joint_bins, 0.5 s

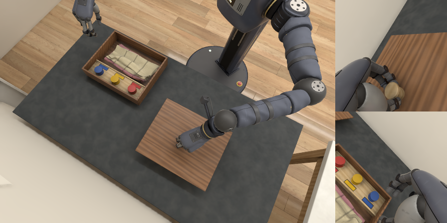R joints 92 21 -53 44 75 -82 -19, 731 -189 244, 0 0 -100, 79 62 0, 44, tips 15 17 124, 24 76 125, 6 76 125, -10 40 66, -21 39 59. L joints 91 59 -92 77 83 -49 10, 671 381 91, 6 0 -100, -98 19 -6, 16, tips 16 -30 124, 24 -63 125, 5 -59 124, -10 -43 56, -22 -42 51. Torso joints 562. Base. Camera 813 449 870, -19 -26 -95, -83 56 1

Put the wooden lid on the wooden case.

128 128 128 128 128 128 128 116 128 128 128 128 128 128 128 128 128 128 128 128 128 128 128 149 106 121 149 108 109 178 2 128 128 128 128 128 128 128 128 128 128 128 128 128 128 128 127 128 128 128
